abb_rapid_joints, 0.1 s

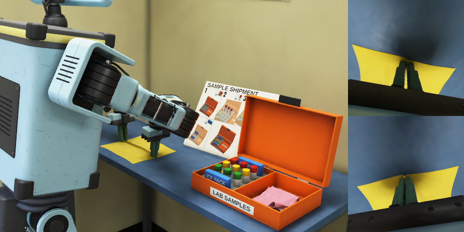R joints 71 3 -83 72 64 -79 -22, 445 61 15, 0 14 -99, -100 1 0, 2. L joints 73 51 -86 94 78 -69 -48, 448 282 15, 0 -13 -99, 100 -1 0, 7. Torso joints 510. Base. Camera -538 -1158 636, 64 72 -28, 75 -66 2
T_ROB_R: MoveAbsJ [70.8,3.3,-83.0,72.1,64.3,-78.5,-21.6], vmax, fine, tool0;
T_ROB_R: g_MoveTo 2.5;
T_ROB_L: MoveAbsJ [72.7,51.5,-85.9,93.7,78.1,-69.4,-48.1], vmax, fine, tool0;
T_ROB_L: g_MoveTo 7.4;
Set_torso [510.4];
Set_base [0.0,0.0,0.0];

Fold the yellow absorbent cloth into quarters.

T_ROB_R: MoveAbsJ [71.8,3.7,-83.6,72.9,65.5,-78.6,-21.1], vmax, fine, tool0;
T_ROB_R: g_MoveTo 1.9;
T_ROB_L: MoveAbsJ [73.2,51.8,-85.7,94.4,78.5,-70.4,-47.8], vmax, fine, tool0;
T_ROB_L: g_MoveTo 8.3;
Set_base [0.0,-0.2,0.0];
